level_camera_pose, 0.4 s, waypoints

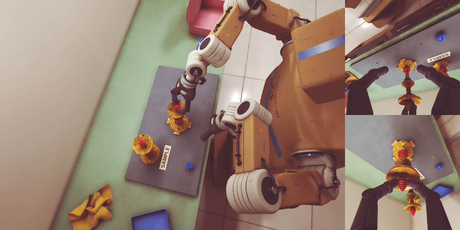R -45 824 370, -32 93 -20, 52 0 -85, 18, tips 0 -17 145, 0 17 146. L 77 858 294, -25 95 19, -61 0 -79, 60, tips 0 39 138, 0 -38 138. Base. Camera 1853, -7 92 38, 100 8 0
R489706342468593480552500415018t500500500i500500500 L519715323475595519439500421060t500500500i500500500 B500500500

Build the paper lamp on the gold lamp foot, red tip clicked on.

R490705343468593480552500415022t500497500i500503500 L519715324475595519439500421060i500499500
